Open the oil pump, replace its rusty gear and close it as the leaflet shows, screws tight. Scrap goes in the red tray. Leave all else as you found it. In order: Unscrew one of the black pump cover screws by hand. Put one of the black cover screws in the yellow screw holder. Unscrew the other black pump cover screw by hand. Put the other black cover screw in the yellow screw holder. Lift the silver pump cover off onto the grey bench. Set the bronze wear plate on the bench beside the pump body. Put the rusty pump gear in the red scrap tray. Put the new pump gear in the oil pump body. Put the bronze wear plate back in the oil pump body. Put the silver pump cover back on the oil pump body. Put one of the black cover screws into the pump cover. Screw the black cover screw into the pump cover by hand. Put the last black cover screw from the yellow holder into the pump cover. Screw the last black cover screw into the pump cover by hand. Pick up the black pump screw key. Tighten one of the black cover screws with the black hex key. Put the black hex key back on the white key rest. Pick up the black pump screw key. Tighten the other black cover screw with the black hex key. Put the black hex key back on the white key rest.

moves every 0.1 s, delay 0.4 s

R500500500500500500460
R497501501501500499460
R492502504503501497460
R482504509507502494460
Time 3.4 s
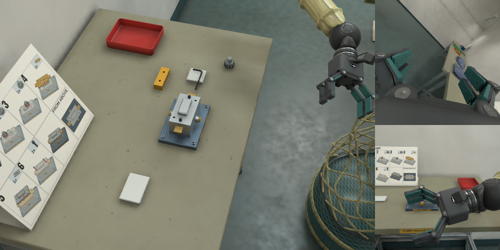C550 R600729455486522403410457503112e566702622

R471507514511503491460e524454516
R466507516512504489460e526453515
R468506515511504489478e524458511
R471505513511504491500e523459504
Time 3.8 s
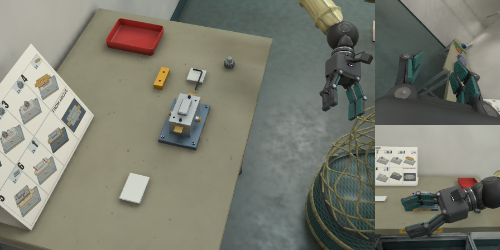C550 R596730457486528405408461502056e569696625

R472506513511504492500e524456499
R474505513510504492500e527451493
R475504512509505493500e521462493
R476505511509505493500e506491499
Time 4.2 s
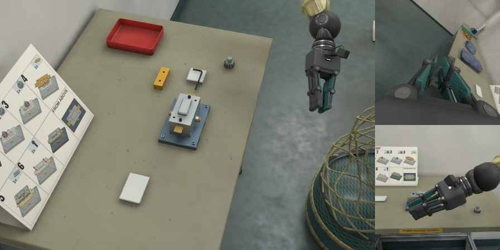C550 R583733463487543410403474502014e577683630

R476506511509505493500e493515506
R470507514510506492500e490521506
R460508519514508489500
R452510523518510487500
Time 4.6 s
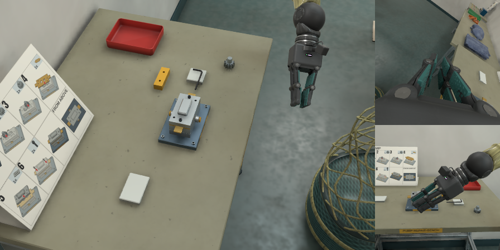C550 R572735468487556418401484505014e587665629

R447512526520512487500
R446512526520513488500
R446510526520514489500
R446511526520515490500
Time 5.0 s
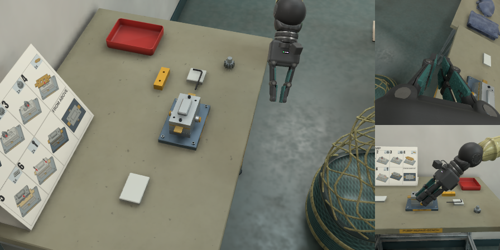C550 R557738475489571431401497514014e583673631

R445511526520515491500
R445511527521516492500
R446511526522516494500
R450511524520515496500
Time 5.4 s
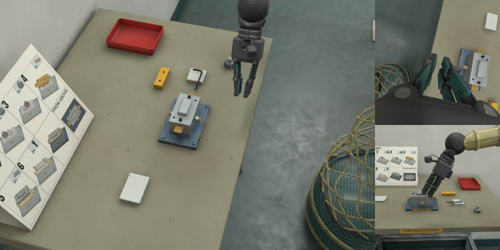C550 R533743487493589456406509533014e580673625

R458512520517513497500
R470514515513509499500
R485514507507505500500
R496511502
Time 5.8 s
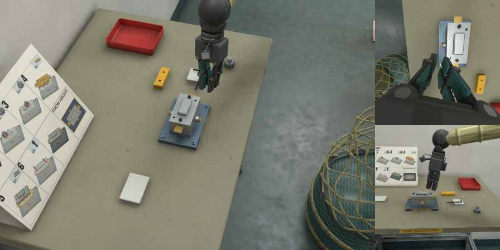C550 R510748498499599485417507555014e575671609

R500506501
R500503500
hold
hold
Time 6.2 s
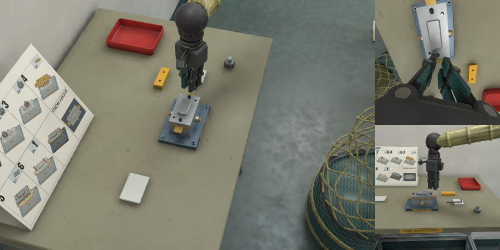C550 R500753503501600499424502565014e572673597

hold
R504504502
R507510502500501501500
R506513502500502501500
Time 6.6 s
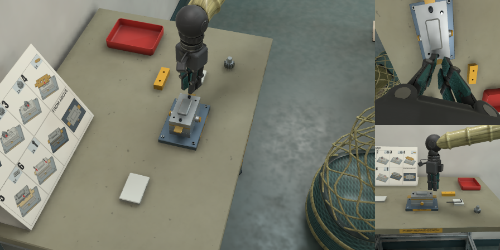C550 R500755503500600500424501565014e571673597

R503513500500504500500
R502511498500510500500
R502508497501517500500
R503503495500526500500
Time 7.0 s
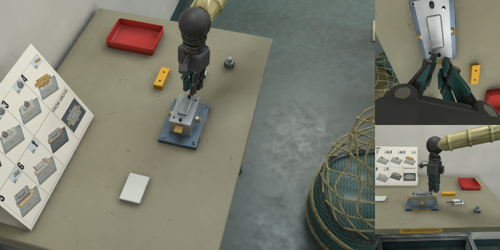C550 R501757504499600500424500565014e572673598

R503501495500527500486e505488489
R500500500500499500500
R497500505500465500500
R494500507500450500500
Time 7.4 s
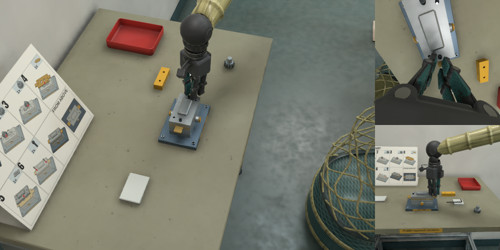C550 R502762503500600500439499579014e571673596

R492500506500447500500
R491500504500448500500
R491500502500448500500
R491500500500448500500
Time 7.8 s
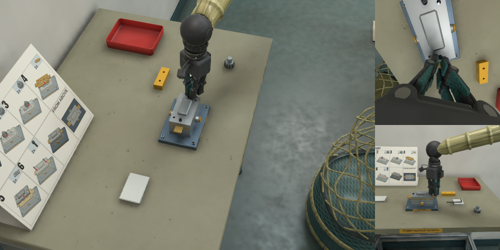C550 R502762504500600500426500568008e571673596

R491500498500449501500
R492500497500454501514
R498500499500487501500
R505500501500527501505e505488499
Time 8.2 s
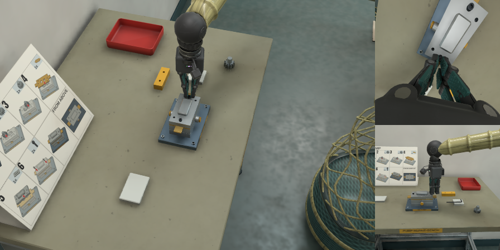C550 R498762505500600499400500495008e568682601

R509499502500547501500e508480498
R510499500500551500500e508480497
R509500499500552500500
R509500497500552500500
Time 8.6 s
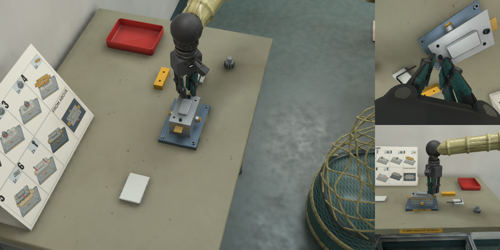C550 R496762505500600500408500460022e565688601

R508499496500551500500
R507500494500552500500
R506500493500550500486
R502499497500517500500
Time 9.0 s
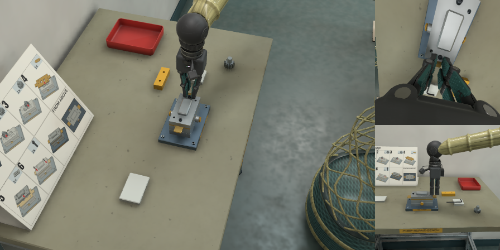C550 R500762505500600500406499535014e569679600

R497499504500475500500
R494500507500452500500e494516514
R492500506500447500500e493518512
R492500504500447500500e492519510
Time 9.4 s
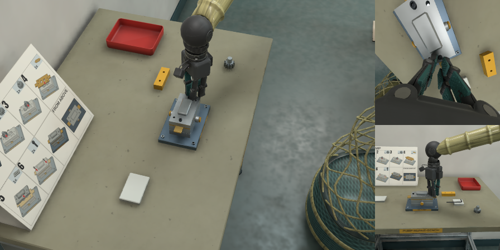C550 R503762502500600501451499587010e572672595

R491500502500448500500
R491500501500449500500
R491500498500449500500
R491500497500449500513
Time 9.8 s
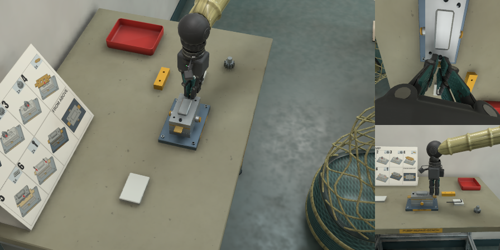C550 R500762505500600500407500538009e570677599

R496500498500479501500
R504500501500521501500
R509499502500544501493
R509499500500550501500
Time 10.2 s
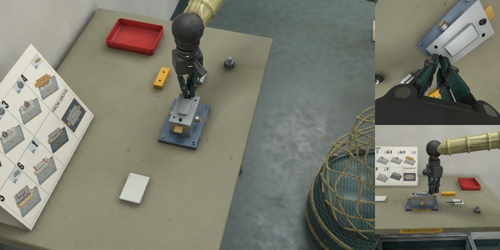C550 R496762505501600500407500462009e566686601

R509500499500552500500
R509500498500551500500e509479493
R509499496499551500500
R508499494500552500500
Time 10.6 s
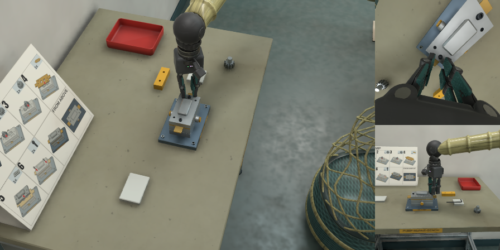C550 R498762505500600500400500493022e567685601

R506499493500553500482
R503500496500525500500
R498499503500482500500
R495500506500455500500
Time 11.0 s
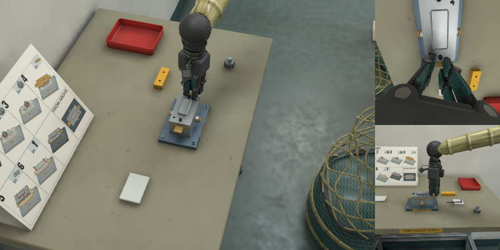C550 R502762504500600500424500565015e570676599

R493500506500448500500
R492500505500447500500
R491500503500448500500
R491500501500449500500
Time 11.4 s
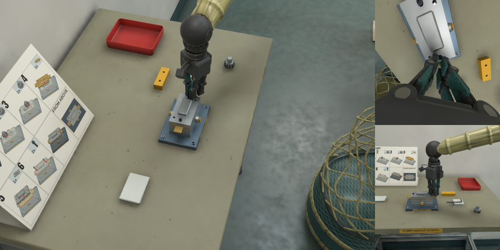C550 R502762503500600500432500573008e571673596

R491500499500449500500e494515501
R491500497500449501500
R493500497500460501500
R497500498500481501500
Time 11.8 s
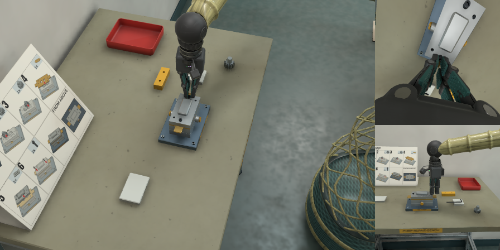C550 R498762505500600500400500503008e568682601

hold
hold
R503500502500522500514
R507500503500543500506
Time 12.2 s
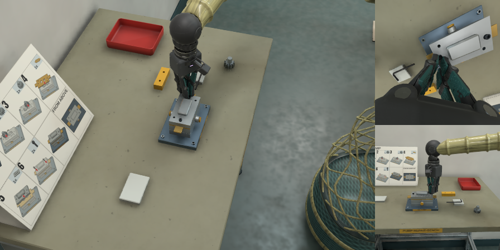C550 R495762504500600500418500443008e565688601

R509500502500551500500
R510499500500551500500
R510500498500551500500
R509499497500551500500
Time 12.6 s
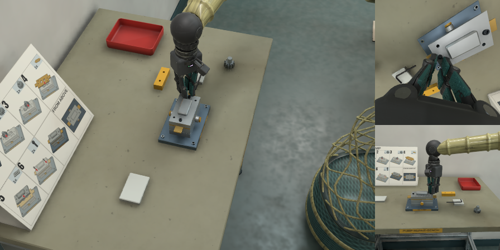C550 R496762505500600499408500461021e565688601

R508499496500551500500e509478489
R507499494500553500500
R506499493500549500486
R502500498500513500500
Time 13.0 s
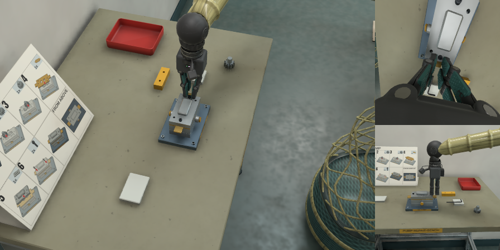C550 R500762505500600500407500536014e568680601

R497499504500471500500
R494500507500451500500
R493500506500448500500
R492500504500448500500
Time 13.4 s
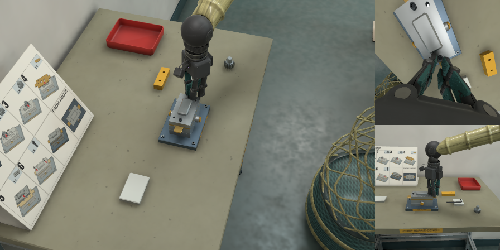C550 R503762502500600500452500587010e572672595

R491500502500448500500
R491500500500448500500
R491500498500448500500
R491500497500451501513
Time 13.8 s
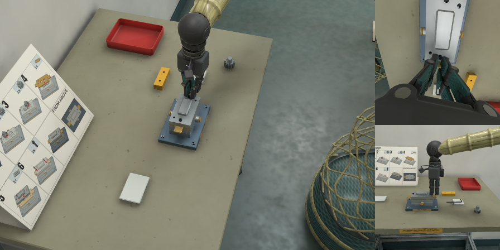C550 R500762505500600500407500536009e569678600

R497500499500483501500
R505500502500524501500e504489500
R509499501500546501492e508481499
R510499500500551500500e508481497
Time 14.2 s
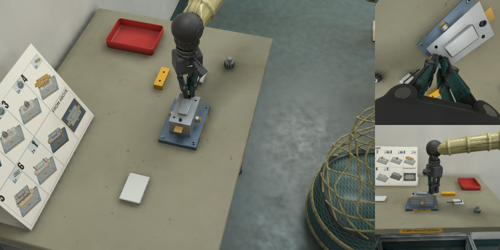C550 R496762505501600500408500461009e566687602

R509500499500551500500
R508500498500552500500
R509499496500552500500
R508498494500552500500
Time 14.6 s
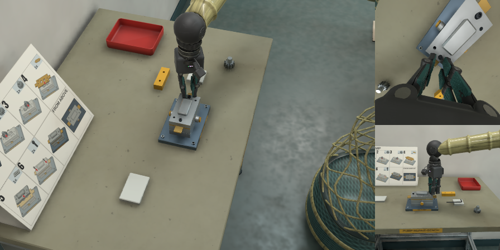C550 R498762505499600500400499494014e567684602

R506500493500551500486
R502500497500521500500
R497499503500478500500
R494499506500454500500
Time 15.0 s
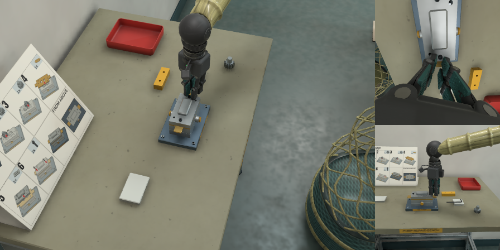C550 R502762504500600500425500566014e570676599

R492499506500448500500e493517512
R491499504500448500500e493518510
R491499502500448500500e493518507
R491500500499448500500e493518505
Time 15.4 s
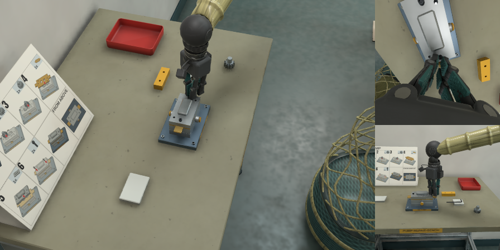C550 R502762504500600500430500572008e571674597

R491500498500449501500
R491500497500449501514
R496500498500476500500
R503500501499517501500
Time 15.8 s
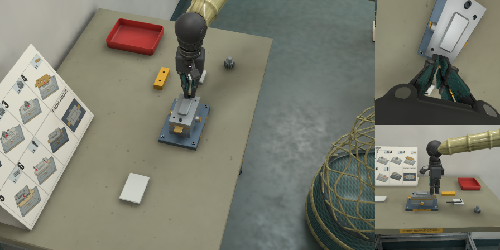C550 R498762505500600500400500502008e568682601

R508500502500543501495
R509499501500550500500
R510499499500551500500
R509500497500551501500
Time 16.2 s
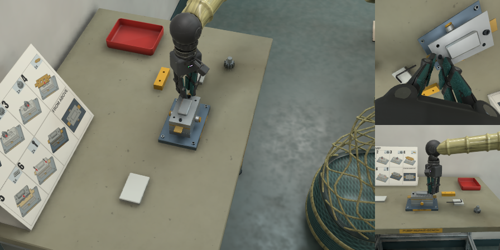C550 R496762505500600500410500456021e565688601

R509499496500551500500
R508499494500552500500e509479488
R506500493500553500500e509478484
R504499496500529500486
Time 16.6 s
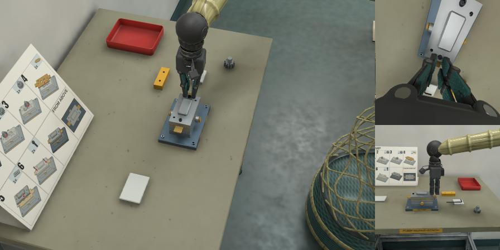C550 R500762505500600500404500529014e568681601

R499499502500487500500
R494500507500457500500
R492500506500448500500
R491500504500448500500
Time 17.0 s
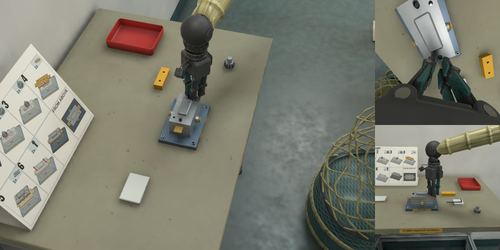C550 R503762502500600500449499586014e571673596

R491500502500448500500
R491500501500448500500
R491500499500449500500
R491500497500448501500
